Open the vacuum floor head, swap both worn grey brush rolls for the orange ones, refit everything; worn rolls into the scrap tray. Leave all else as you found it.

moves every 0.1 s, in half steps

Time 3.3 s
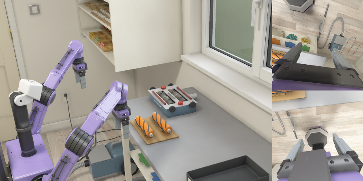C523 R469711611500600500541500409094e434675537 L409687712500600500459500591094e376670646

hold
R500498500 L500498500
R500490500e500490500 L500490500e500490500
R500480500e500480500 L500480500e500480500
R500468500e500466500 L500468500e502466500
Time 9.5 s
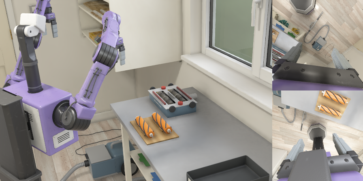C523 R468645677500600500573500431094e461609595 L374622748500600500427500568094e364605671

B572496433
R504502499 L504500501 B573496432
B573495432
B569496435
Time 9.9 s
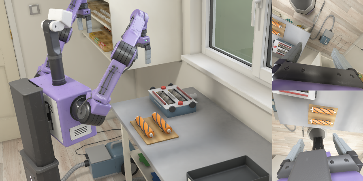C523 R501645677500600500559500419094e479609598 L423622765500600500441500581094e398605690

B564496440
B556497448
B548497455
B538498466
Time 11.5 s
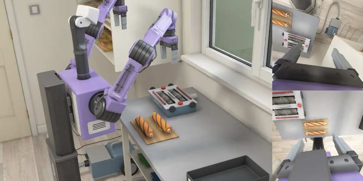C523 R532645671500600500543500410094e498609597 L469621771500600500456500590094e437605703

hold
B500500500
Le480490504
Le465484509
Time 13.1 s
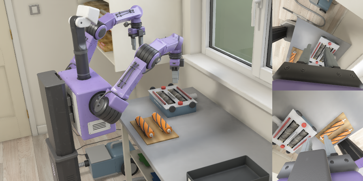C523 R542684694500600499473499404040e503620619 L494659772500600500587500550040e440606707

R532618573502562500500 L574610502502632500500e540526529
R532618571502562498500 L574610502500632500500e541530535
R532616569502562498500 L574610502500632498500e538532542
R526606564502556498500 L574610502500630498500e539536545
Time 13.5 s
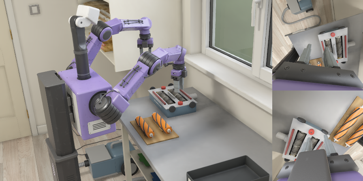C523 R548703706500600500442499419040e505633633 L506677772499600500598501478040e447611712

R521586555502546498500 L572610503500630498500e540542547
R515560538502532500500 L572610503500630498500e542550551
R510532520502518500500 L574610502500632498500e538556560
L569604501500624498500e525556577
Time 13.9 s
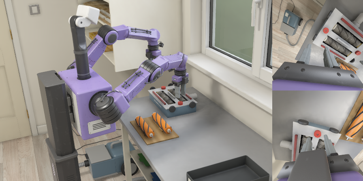C523 R550713712500600500428500430040e506646641 L518695772499600499558500418040e453619721

L563596498500612498500e501558610
L555586500500600498500e478572641
L551572500500588498500e469592648
L546558506501578496500e473610635
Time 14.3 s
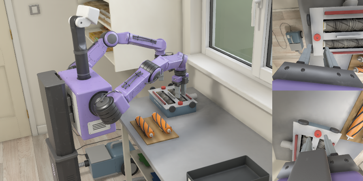C523 R550713712500600501428500431040e506646641 L526709771498600499510499400040e453630740

L533536512501554496500e479594594
L518518511e487560551
L507504507502510498500
hold
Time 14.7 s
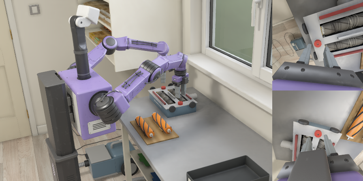C523 R550713712500600500428500431040e506646641 L530713773499600500486500401040e451642752

hold
hold
R498522500 L500520500
R496540501498500500500 L500538498
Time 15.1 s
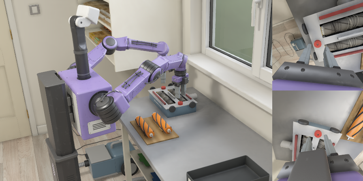C523 R550715712500600501428500431040e506646642 L530715773500600500486500401040e451643752

R496556499 L500554498e500526510
R500556500 L500556500e501532514
R500550500 L500550500
R500538500 L500540500
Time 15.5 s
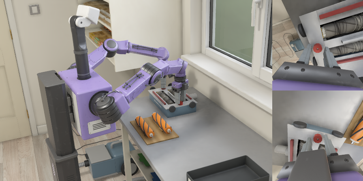C523 R550723712500600500428499431040e506650643 L530723773500600500486500401040e451647754

R500524498 L500524498
hold
hold
hold
hold
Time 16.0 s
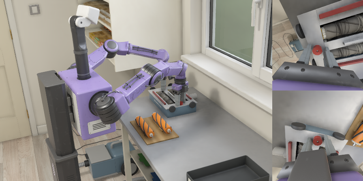C523 R550726712500600500428499431040e506651643 L530726772500600500486500401040e451648754

R500498500500500500477 L500498500500500498477
hold
hold
L500498500500500500500
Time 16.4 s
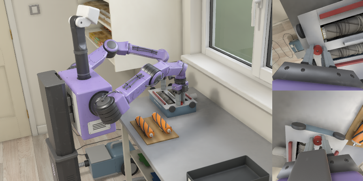C523 R550726712500600500428499431027e506651643 L530726773500600500486500401027e451648754

R500498500500474500500 L500500500500476500500
R500500500500430500500 L500500500500430500500
R500500500500386500500 L500500500500388500500
R500500500500362500500 L500500500500362500500
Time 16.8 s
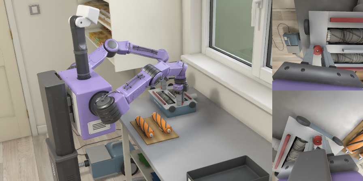C523 R550726712500600500460500408027e507652642 L530726773500600500524500403027e452647753

R500500500500354500500 L500500500500354500500
R498500500500352500500e516508487 L500500498500352500500
R498500500500352500500 L500500498500350500500
R498500500500352500500 L500500498498352500500
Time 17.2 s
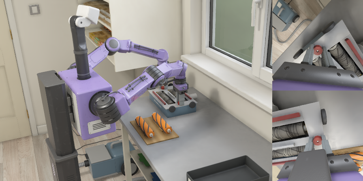C523 R550726712500600500540500409027e509653641 L530726773500600500588500453027e454643749

R498500500500350500500 L500500498498352500500
R500500498498350500500 L500500498498352500500
R500500498498350500500 L502500498498350500500
R500500498498352500500e512516490 L502500498498350500500
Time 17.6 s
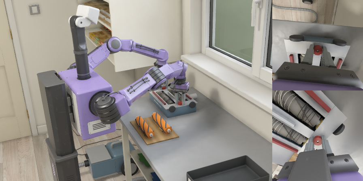C523 R550726712500600500595500469027e511654639 L530726773500600500594500534027e457641745

R500500498498352500500 L502500498500352500500
R500500498498352500500 L502500498500352500500
R500500498498352500500 L502500498500352500500
R500500498498352500500 L502500498500352500500
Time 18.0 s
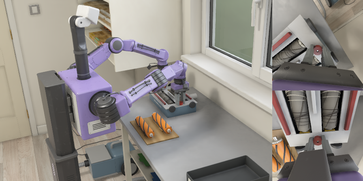C523 R550726712501600500591499540027e513657637 L530726773500600500547500588027e459639740

R500500498498350500500e511520494 L502500500500352500500
R500500500498350500500 L502500500500352500500
R500500500498350502500 L502500500500350500500
R500500500498352502500 L502500500500350500500
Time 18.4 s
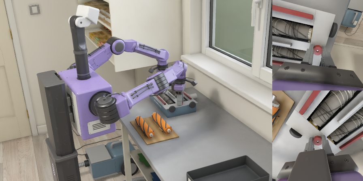C523 R550726712500600500521500598027e515660636 L530725773500600500456500590027e462639735

R500500500498352500500 L502500500500352500500
R500500500498352500500e504520497 L502500500500352500500
R500500500498352500500 L502500500500352500500
R500500500498352500500 L502500500500352500500
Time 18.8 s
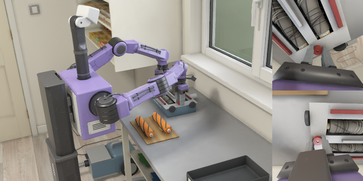C523 R550726712500600500441500581027e515663636 L530725773500600500404500528027e464639730

R500500500500352500500 L502500500500352500500
R500500500500350500500 L502500500500352498500
R500502500500376500500 L502500500500376498500
R500502500500420500500 L502500500500420500500
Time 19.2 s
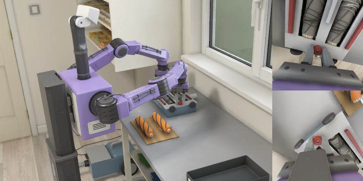C523 R550725712500600500401500516027e516664635 L530725773500600500412500452027e466640727

Re502510500
hold
hold
hold
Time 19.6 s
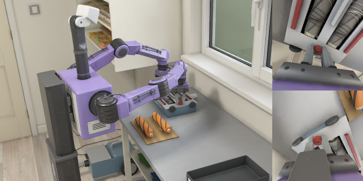C523 R550725712500600500400500507027e516665635 L530725773500600500417500444027e467640726

hold
R500500500500506500511 L500500500500506500511
R500500500500518500500 L500500500500518500500
R500498500500556500500 L500500500500556500500
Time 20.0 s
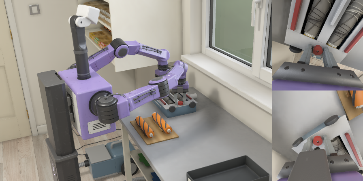C523 R550726712500600500401500512038e516665635 L530725773500600500414500449038e467640727

R500498500500596500500 L498500500500596500500
R498498500500628498500 L498498500500628498500
R500500500500642498500e496488501 L498498500500642500500
R500500500500646498500 L500498500500646500500
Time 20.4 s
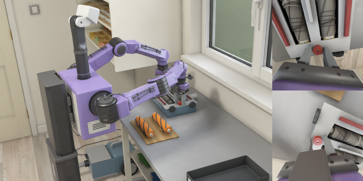C523 R550726712500600500431501572038e516663636 L530725773500600500401500515038e465639729

R500498500502646500500 L502500500500646500500
R502500500500646500500 L502500500500646500500
R500498500500646500500 L500500500500646500500
R500500500500646500500e493488505 L500500500500646500500
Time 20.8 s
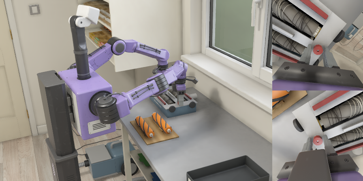C523 R550726712500600500506500600038e515661636 L530725773500600500444500583038e463639734

R500498500500646500500 L498500500500646500500
R500500500500646500500 L500500500500644500500
R500500498500646500500 L500500498500646500500
R500500500500646498500 L500500500500646500500
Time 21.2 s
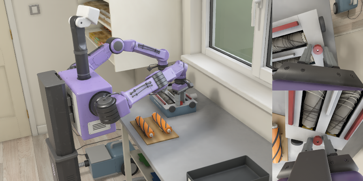C523 R550726712500600500577500563038e513658637 L530725773500600500522500598038e460639738

R500498498500646498500e494486503 L498500500500646500500
R500498500500646500500 L498498500500646500500
R500498500500646500500 L500498500500644500500
R500500500500646500500 L502498500500644500500
